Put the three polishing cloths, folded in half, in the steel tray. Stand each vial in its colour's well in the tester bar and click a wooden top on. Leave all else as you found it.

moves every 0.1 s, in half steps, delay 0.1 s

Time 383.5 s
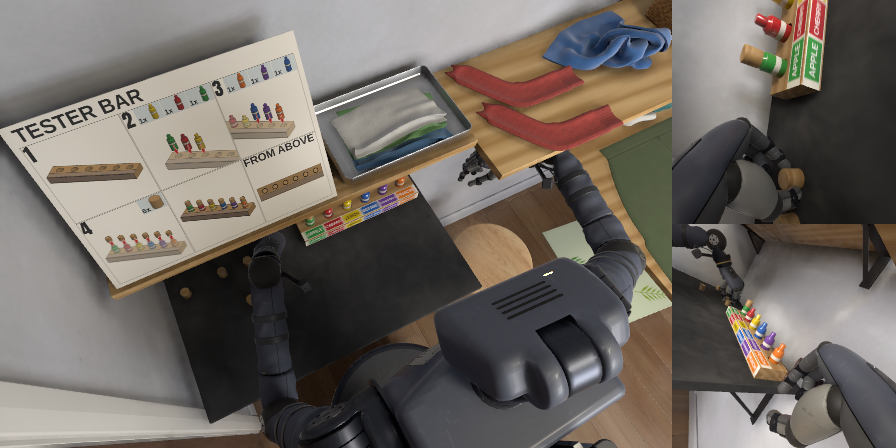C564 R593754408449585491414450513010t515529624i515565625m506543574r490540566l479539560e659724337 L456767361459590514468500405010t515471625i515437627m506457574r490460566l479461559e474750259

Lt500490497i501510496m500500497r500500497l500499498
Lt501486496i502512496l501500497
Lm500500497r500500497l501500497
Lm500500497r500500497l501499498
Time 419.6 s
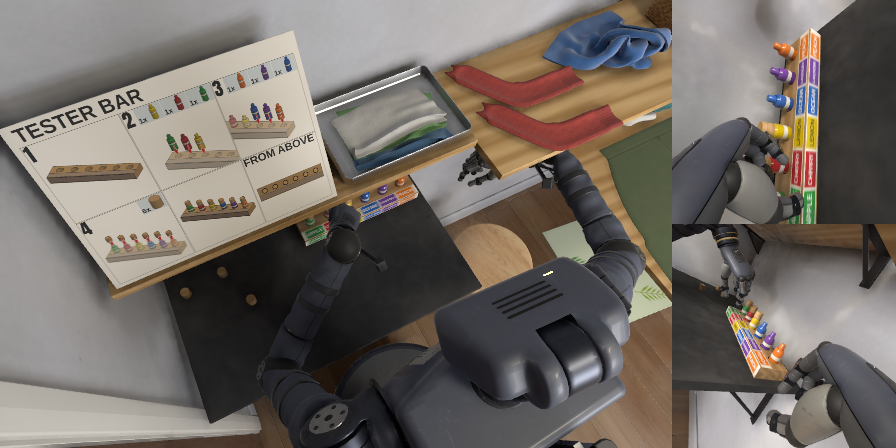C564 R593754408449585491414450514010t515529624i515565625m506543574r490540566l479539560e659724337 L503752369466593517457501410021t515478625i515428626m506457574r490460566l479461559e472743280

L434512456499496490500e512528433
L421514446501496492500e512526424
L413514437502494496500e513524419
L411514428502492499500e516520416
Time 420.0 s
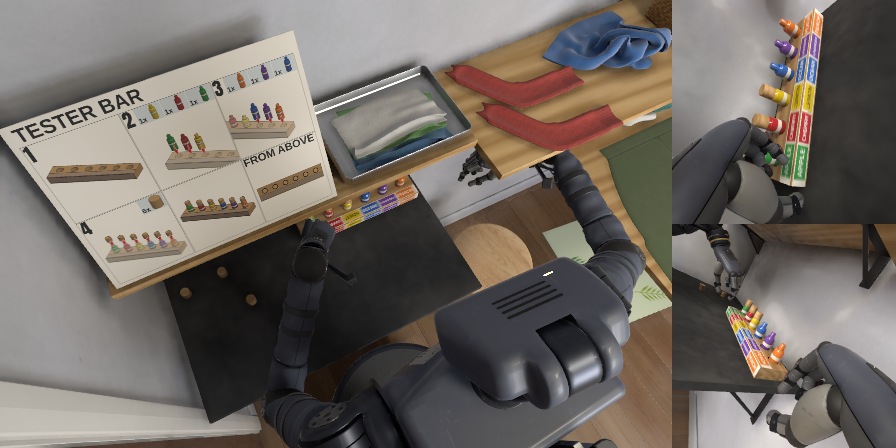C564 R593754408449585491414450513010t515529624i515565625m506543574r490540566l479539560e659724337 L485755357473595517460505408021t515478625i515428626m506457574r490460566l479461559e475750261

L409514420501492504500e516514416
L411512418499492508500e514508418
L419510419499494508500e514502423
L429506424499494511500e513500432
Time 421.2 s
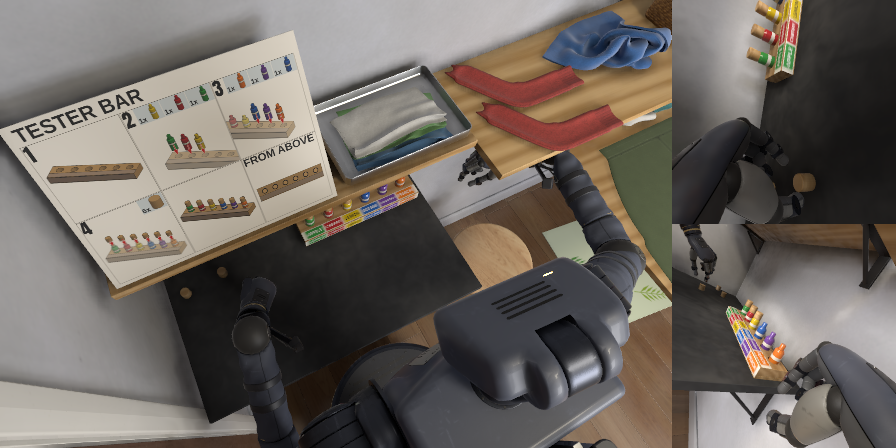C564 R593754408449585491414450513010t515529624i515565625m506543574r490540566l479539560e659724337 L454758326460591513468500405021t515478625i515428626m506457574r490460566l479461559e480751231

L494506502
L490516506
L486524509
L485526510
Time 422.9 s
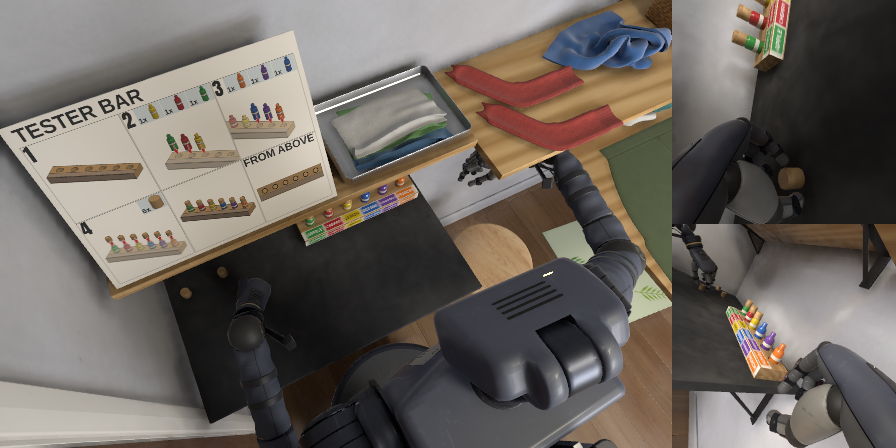C564 R593754408449585491414450513010t515529624i515565625m506543574r490540566l479539560e659724337 L449768329460590514467500406021t515478625i515428626m506457574r490460566l479461559e480751230

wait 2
Lt500494500i500507500
hold
Lt500494500i500507500
Lt500495500i500507500
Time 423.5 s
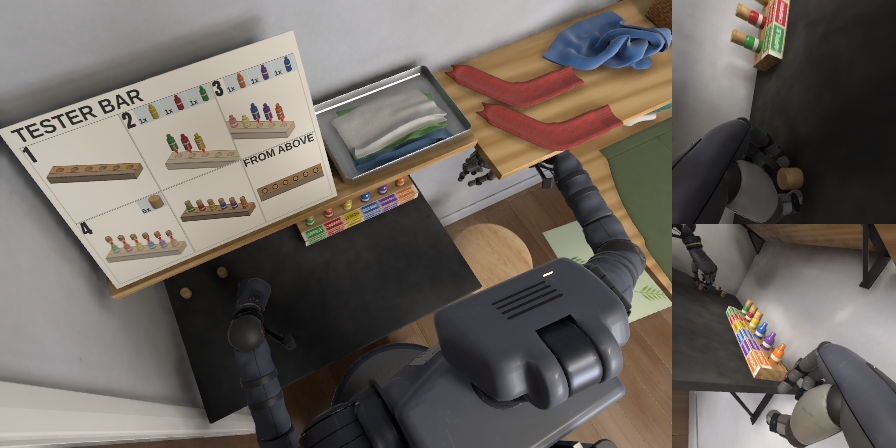C564 R593754408449585491414450513010t515529624i515565625m506543574r490540566l479539560e659724337 L449768329460590514467500406013t515473625i515434626m506457574r490460566l479461559e480751230

Lt500495500i500507500
Lt500499499i500504499
Lt500494498i501507497m500500499r500500499l500499500
Lt501489497i502511496m500500497r500500497l501499498
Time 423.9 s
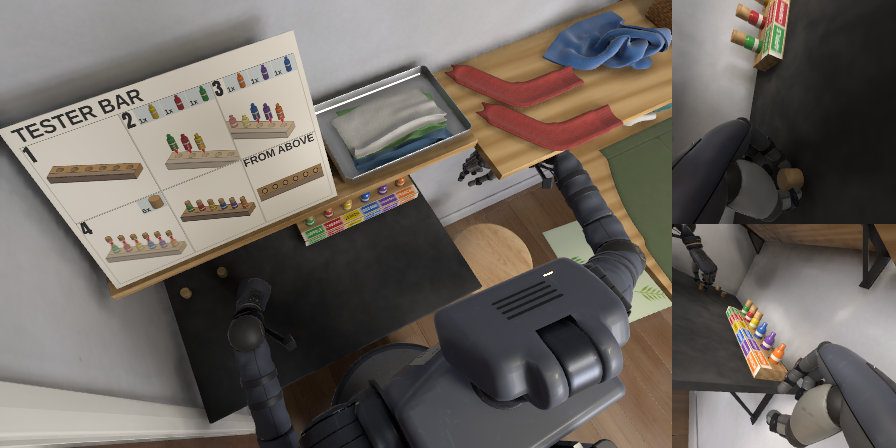C564 R593754408449585491414450513010t515529624i515565625m506543574r490540566l479539560e659724337 L449768329460590514467500406010t515472625i515437627m506457574r490460566l479461559e480751230

Lt502486496i502511496
Lm500500497r500500497l501500497
Li502511497m500500497r500500497
Lt501489497m500500497r500500497l500500498
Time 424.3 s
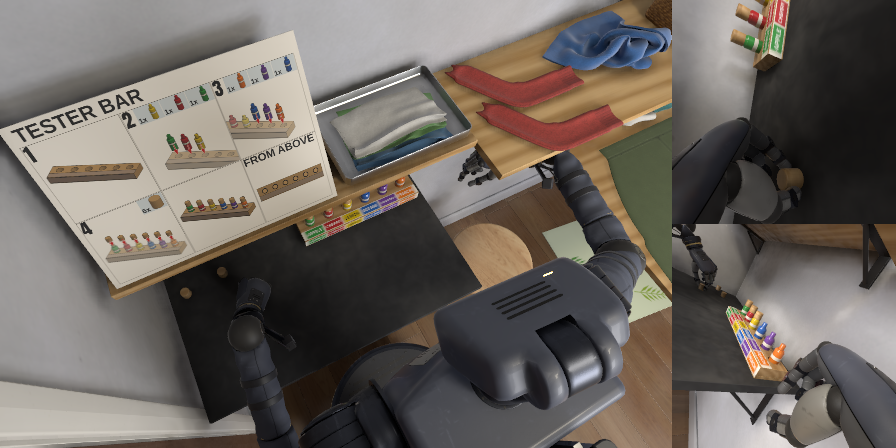C564 R593754408449585491414450513010t515529624i515565625m506543574r490540566l479539560e659724337 L449768329460590514467500406008t515471624i516438625m506456571r490460563l479461557e480751230

Lm500500497r500500497l500500498
hold
Lt501489497i501513496m500500497r500499497l500499498
hold
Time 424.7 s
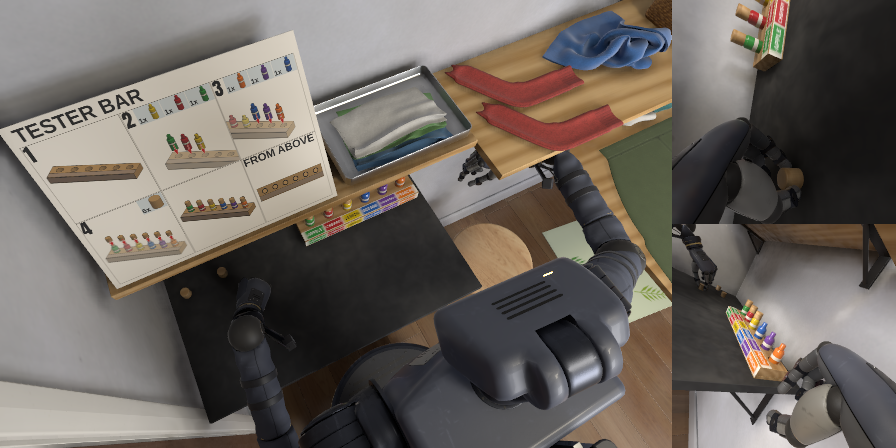C564 R593754408449585491414450513010t515529624i515565625m506543574r490540566l479539560e659724337 L449768329460590514467500406008t515470624i516438626m507456567r490460559l479460554e480751230

Lm500500497r500499498l500499498
L503492500
L505476503i502512496m500499498r500499499l500499499
L515464511e498504523
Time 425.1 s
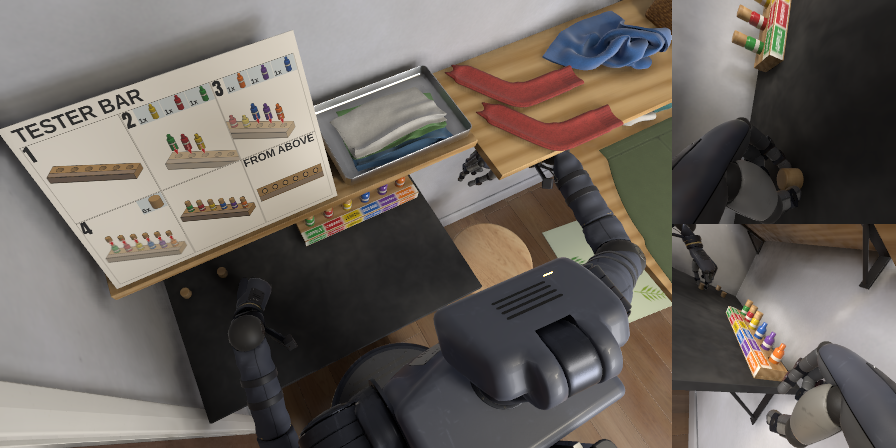C564 R593754408449585491414450513010t515529624i515565625m506543574r490540566l479539560e659724337 L449765329460590514467500406008t515471624i515438626m507456564r490459557l478459552e479751231

L531460521e502508537
L543466529499502498500r499499499e503508544
L551470539e505508550
L554476543500504500500e511508553
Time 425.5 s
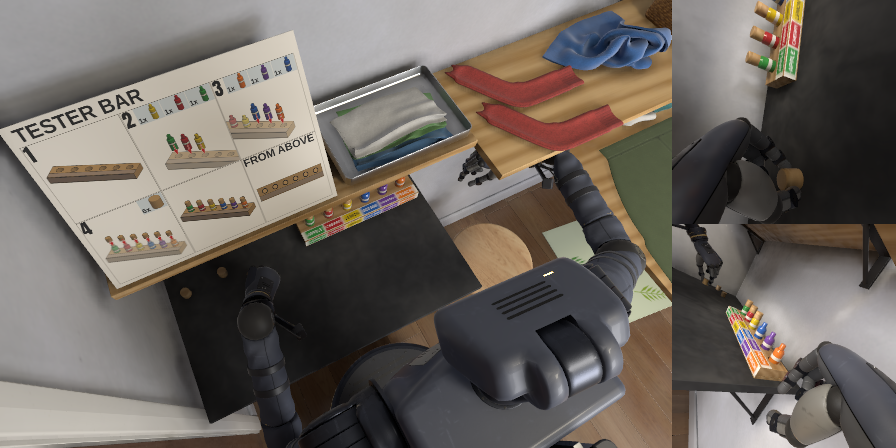C564 R593754408449585491414450513010t515529624i515565625m506543574r490540566l479539560e659724337 L458758335460591514466500406009t515471624i515439625m507455563r490458556l478458551e480753241

L554480546
L554482546502504499500
L555484547502506499500
L555486547e493496548
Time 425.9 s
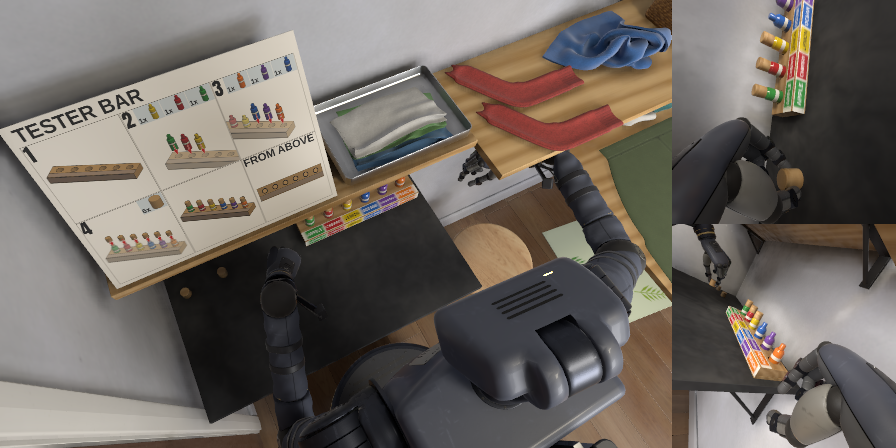C564 R593754408449585491414450513010t515529624i515565625m506543574r490540566l479539560e659724337 L469754344461591516464500407009t515471624i515439625m507455563r490457556l478458551e483754250

L554486546500504500500e482490547
L554486546500506500500e477486548
L555486547502506499500e471482550
L554486546502504499500e478482552
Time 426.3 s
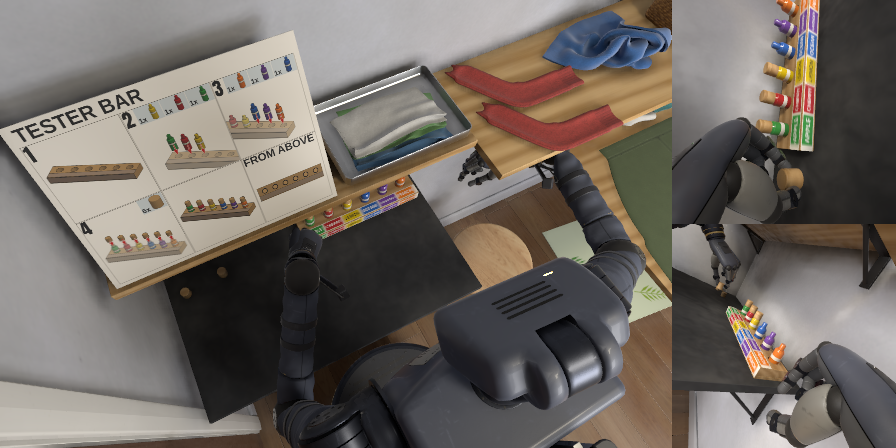C564 R593754408449585491414450513010t515529624i515565625m506543574r490540566l479539560e659724337 L483750356461590517460500408009t515471624i515439625m507455563r490457556l478458551e478751264

L554486546502504499500e485480554
L557488546502506499500e482476557
L557492546e479472556
L556496545499504498500e481468555
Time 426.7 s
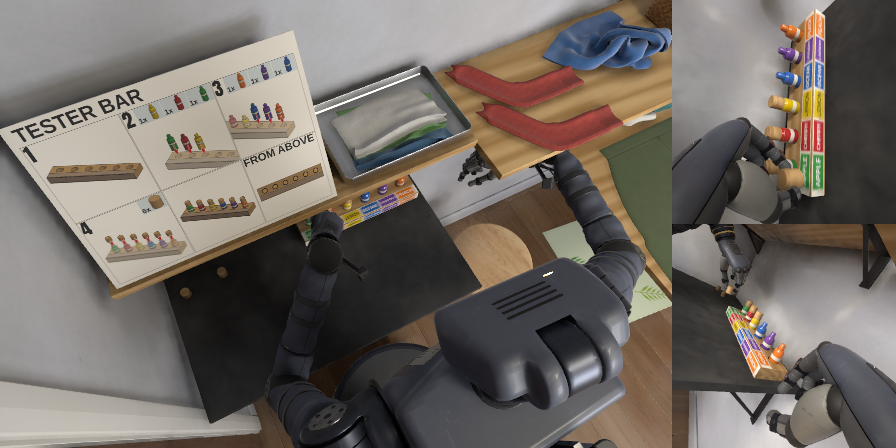C564 R593754408449585491414450513010t515529624i515565625m506543574r490540566l479539560e659724337 L496748367462591519457501410009t515471624i515439625m507455563r490457556l478458551e474746276

L556496545500504497500e485466557
L558496545502504499500e488464557
L558496545502506499500e496466558
L557496546e518474553
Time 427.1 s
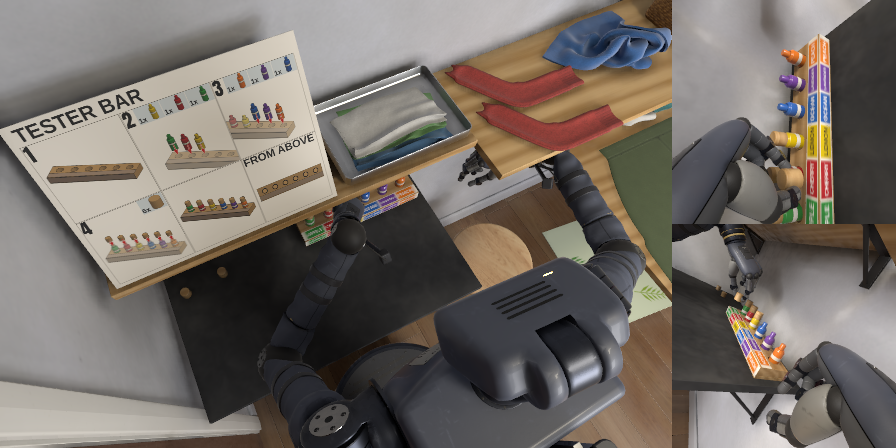C564 R593754408449585491414450513010t515529624i515565625m506543574r490540566l479539560e659724337 L509747377463591520454501411009t515471624i515439625m507455563r490457556l478458551e472738289

L557496546502504499500
L553496547502504499500
L545496554500504500500
L533498558e526470546
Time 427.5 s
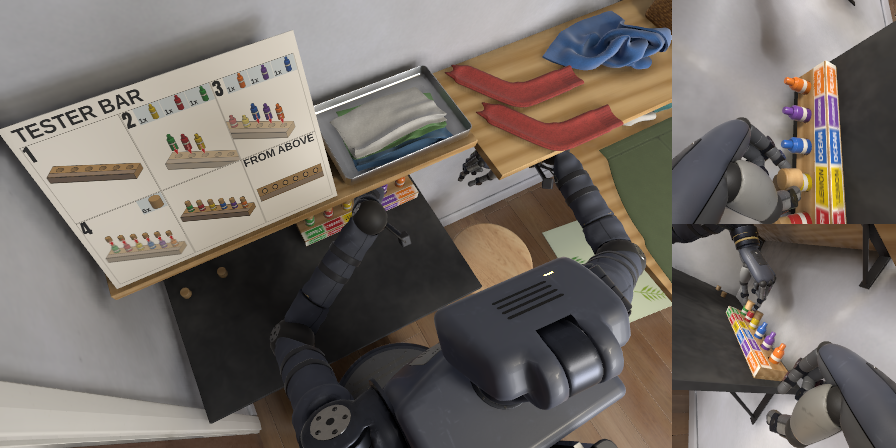C564 R593754408449585491414450513010t515529624i515565625m506543574r490540566l479539560e659724337 L519747386464591521452501412009t515471624i515439625m507455563r490457556l478458551e479735297

L519500557e502458546
L507502549e487456537
L500502537e483462527
L497500521e486474517
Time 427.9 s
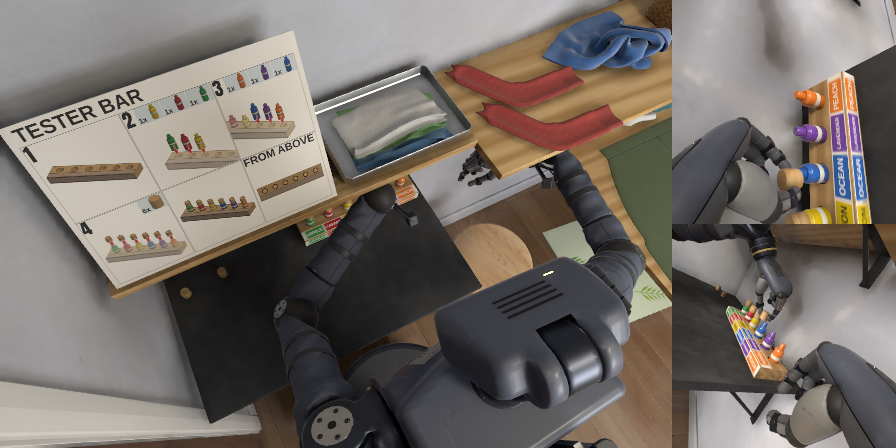C564 R593754408449585491414450514010t515529624i515565625m506543574r490540566l479539560e659724337 L523747399463591521452500412009t515471624i515439625m507455563r490457556l478458551e480725309

L496500508
hold
hold
L500500500
L500504500
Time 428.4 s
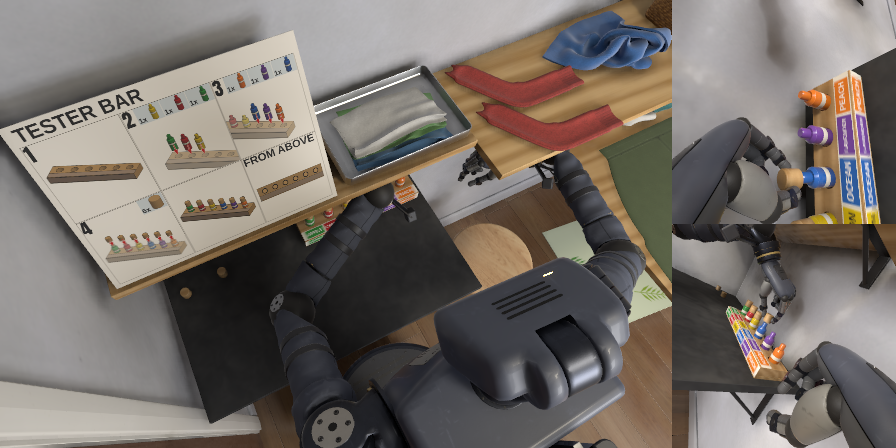C564 R593754408449585491414450513010t515529624i515565625m506543574r490540566l479539560e659724337 L523747400464591521452501412009t515471624i515439625m507455563r490457556l478458551e479723309

L502508499
L502510499
L500510500
L500508500
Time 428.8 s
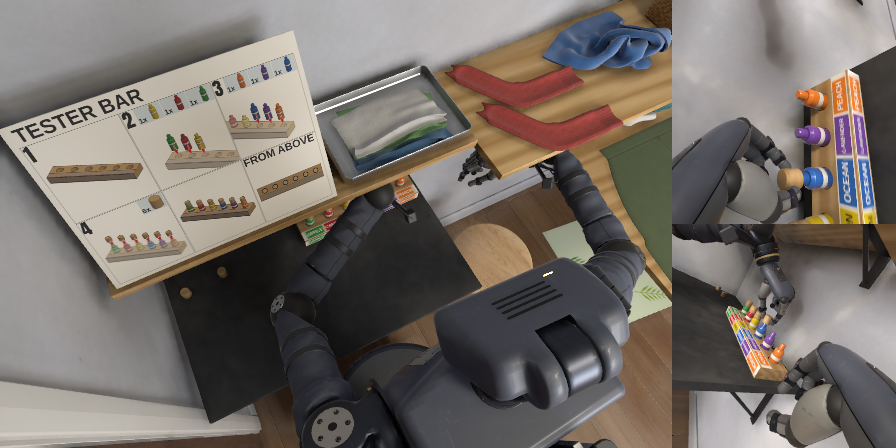C564 R593754408449585491414450513010t515529624i515565625m506543574r490540566l479539560e659724337 L523749400464591521452501412009t515471624i515439625m507455563r490457556l478458551e480724309

L499506498
L499504498
L500502500t503488497i502511497
hold
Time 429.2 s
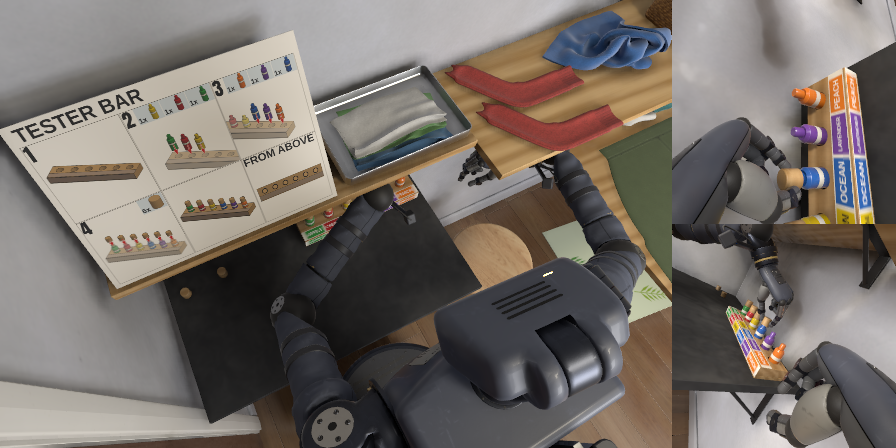C564 R593754408449585491414450513010t515529624i515565625m506543574r490540566l479539560e659724337 L523750400464591521452501412009t515471624i515439625m507455563r490457556l478458551e480725309

hold
hold
L500502500t501482495i502517494
Lt501479493i503521492
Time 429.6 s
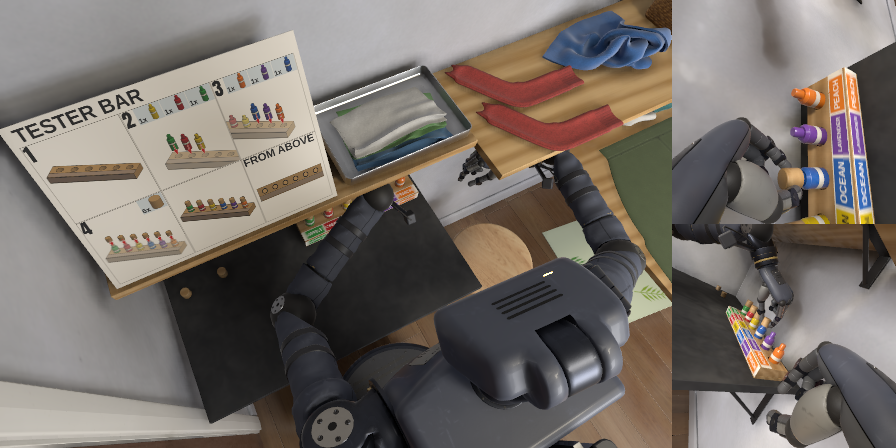C564 R593754408449585491414450513010t515529624i515565625m506543574r490540566l479539560e659724337 L523751400464591521452501412009t516471624i516438626m507455563r490457556l478458551e480725309

L500504500t502478493i504522492
L500506500
L499506498
L499506498
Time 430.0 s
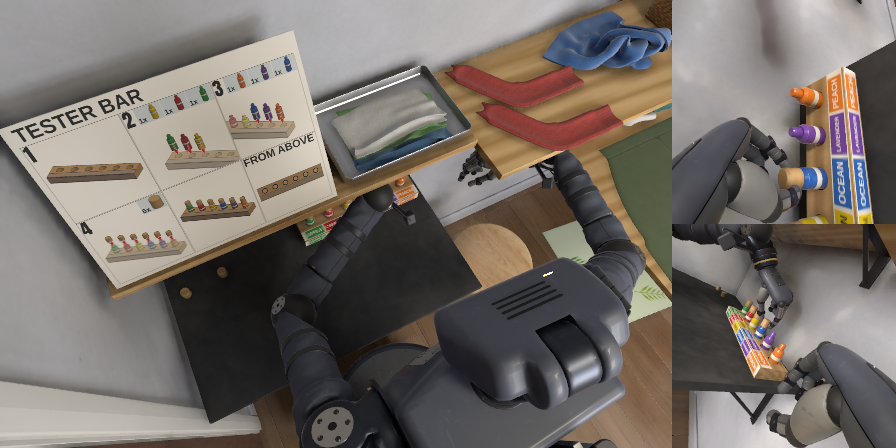C564 R593754408449585491414450513010t515529624i515565625m506543574r490540566l479539560e659724337 L523751400464591521452501413008t515470624i518439626m507455563r490457556l478458551e480725308

L499508498
L499510498
L499512498
L497514500
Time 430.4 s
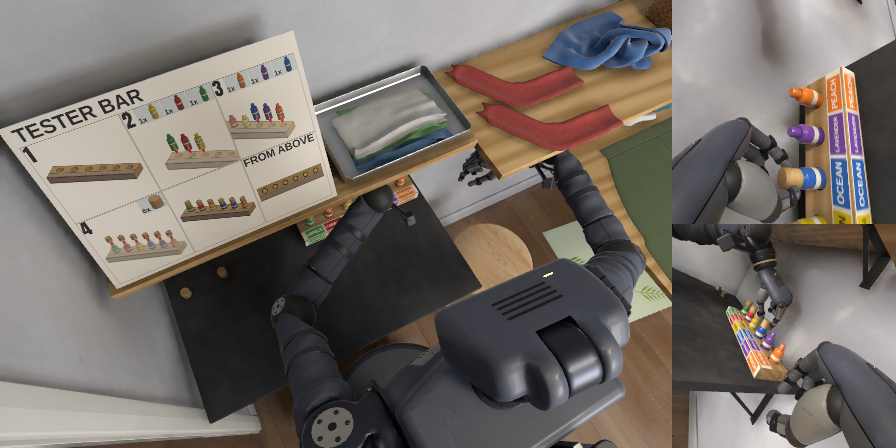C564 R593754408449585491414450513010t515529624i515565625m506543574r490540566l479539560e659724337 L523752400464591522452501413008t514470624i519439626m507455563r490457556l478458551e480725308

L497516500t507479493i501522491
hold
L497516500
hold
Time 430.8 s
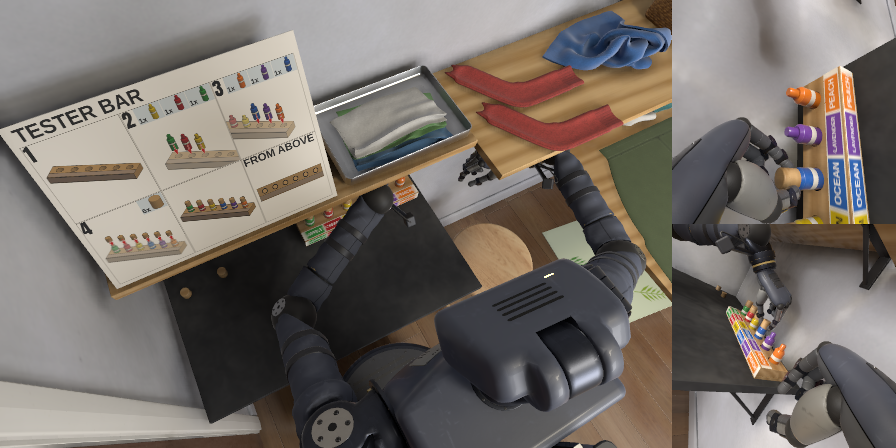C564 R593754408449585491414450513010t515529624i515565625m506543574r490540566l479539560e659724337 L523753400464591521451501413008t515470624i518439626m507455563r490457556l478458551e480726308

hold
hold
L497504500
hold
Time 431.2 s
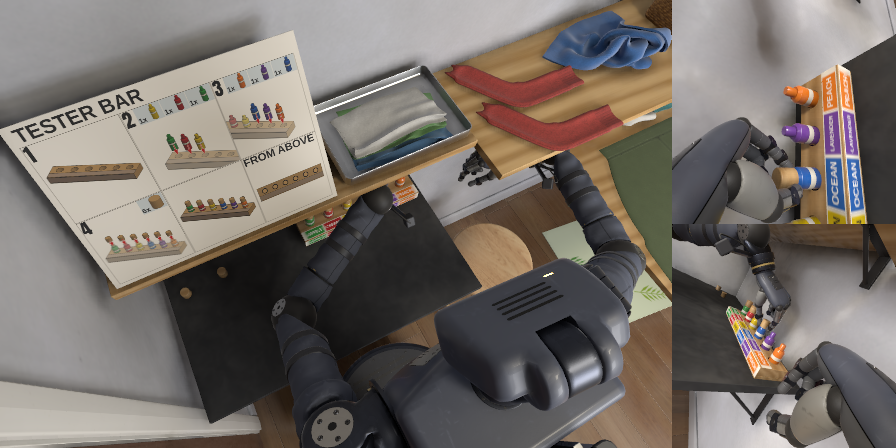C564 R593754408449585491414450513010t515529624i515565625m506543574r490540566l479539560e659724337 L523754400464591521451501413007t518470624i518440626m507455563r490457556l478458551e480726308

Lt503480493i501519492
Lt502482494i500517493
L497502500t502483495i501516494
L497498500t502484495i502515495
L497496500t501485495i502515495
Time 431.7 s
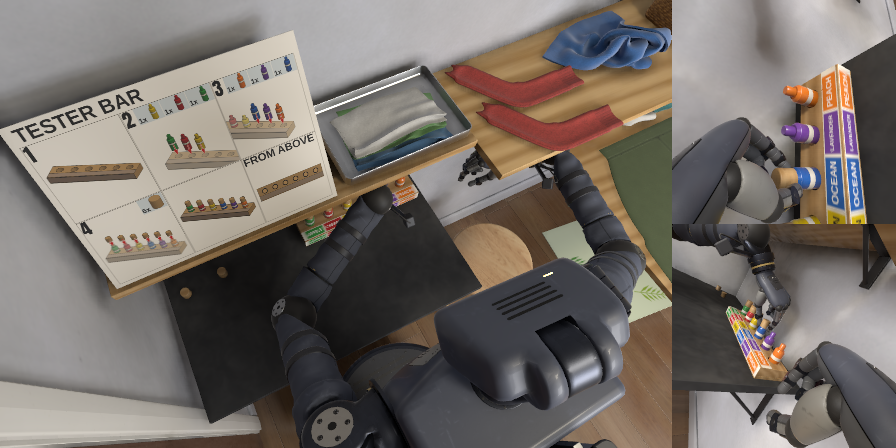C564 R593754408449585491414450513010t515529624i515565625m506543574r490540566l479539560e659724337 L523754400464591521451501413007t518469624i516440625m507455563r490457556l478458551e480726308

L500496500t501485496i502515495
L500494500t500485496
L500494500t500486496i503515495
L500496500
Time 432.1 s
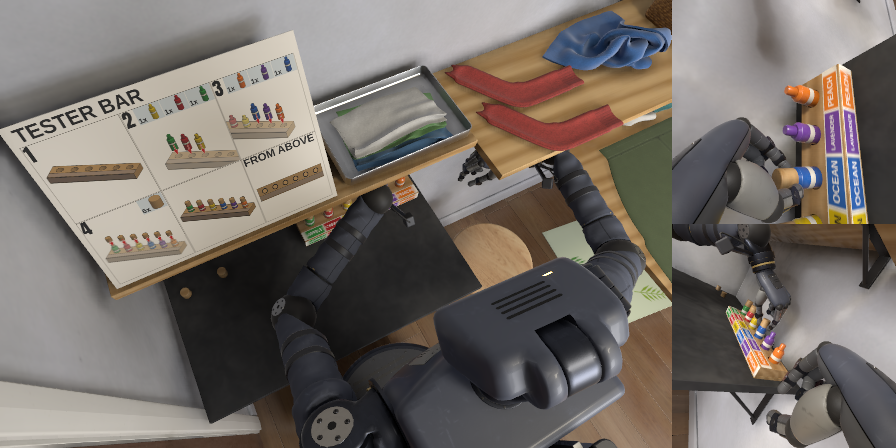C564 R593754408449585491414450513010t515529624i515565625m506543574r490540566l479539560e659724337 L523753400464591521452501413008t518470624i515439626m507455563r490457556l478458551e480726308

Lt499485496
hold
hold
hold
